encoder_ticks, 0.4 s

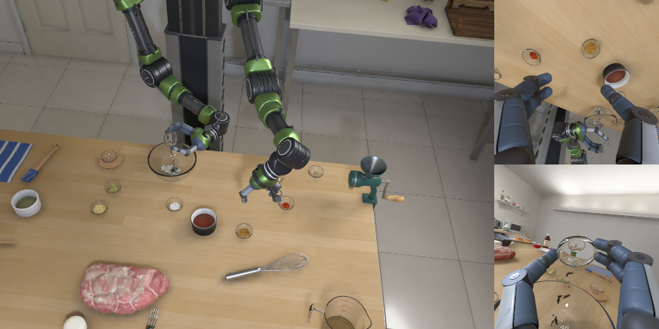R joints -60 15 68 -96 -78 157, 494 52 176, 54 -75 38, -84 -43 34, 51, tips 0 -35 145, 12 33 146, -12 34 146. L joints 22 59 43 43 -102 117, 711 388 201, -21 -14 -97, 57 -82 -1, 73, tips 0 46 145, 12 -44 147, -12 -45 147. Torso joints 714. Base. Camera 1695 442 1412, -67 -7 -74, -15 99 5
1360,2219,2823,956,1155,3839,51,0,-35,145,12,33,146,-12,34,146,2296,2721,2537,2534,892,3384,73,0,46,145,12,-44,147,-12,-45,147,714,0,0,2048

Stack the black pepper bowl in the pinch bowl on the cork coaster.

1363,2218,2812,920,1157,3839,36,0,-26,144,12,27,145,-12,27,145,2296,2721,2537,2534,892,3384,74,0,47,145,12,-45,147,-12,-45,147,714,0,0,2048
